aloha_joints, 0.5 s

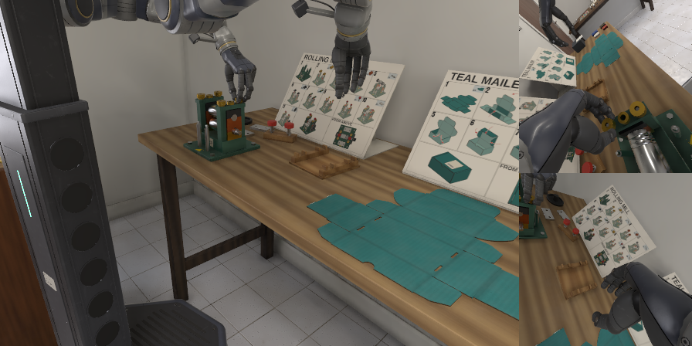R joints 106 100 -89 115 109 -50 -16, 375 -374 247, 0 0 -100, 94 35 0, 44, tips 15 17 124, 22 76 126, 4 76 126, -13 76 121, -27 78 109. L joints 26 90 -99 86 120 -54 -53, 441 -20 172, 0 -1 -100, 18 98 -1, 15, tips 18 -34 123, 27 -62 126, 7 -65 126, -10 -43 56, -22 -42 51. Torso joints 585. Base. Camera -405 -717 411, 74 54 -41, 59 -81 0
[0.454, 1.566, -1.733, 1.497, 2.087, -0.943, -0.921, 0.15, 0.018, -0.034, 0.123, 0.027, -0.062, 0.126, 0.007, -0.065, 0.126, -0.010, -0.043, 0.056, -0.022, -0.042, 0.051, 1.858, 1.749, -1.561, 2.005, 1.901, -0.874, -0.281, 0.45, 0.015, 0.017, 0.124, 0.022, 0.076, 0.126, 0.004, 0.076, 0.126, -0.013, 0.076, 0.121, -0.027, 0.078, 0.109, 0.585, 0.000, 0.000, 0.000]

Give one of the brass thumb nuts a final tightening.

[0.337, 1.501, -1.655, 1.286, 2.152, -1.257, -1.315, 0.01, 0.016, -0.061, 0.111, 0.021, -0.042, 0.118, 0.006, -0.045, 0.117, -0.010, -0.042, 0.056, -0.021, -0.041, 0.051, 1.857, 1.746, -1.570, 2.008, 1.892, -0.866, -0.278, 0.45, 0.015, 0.017, 0.124, 0.021, 0.077, 0.126, 0.004, 0.076, 0.126, -0.013, 0.076, 0.121, -0.027, 0.078, 0.109, 0.588, 0.000, 0.000, 0.000]
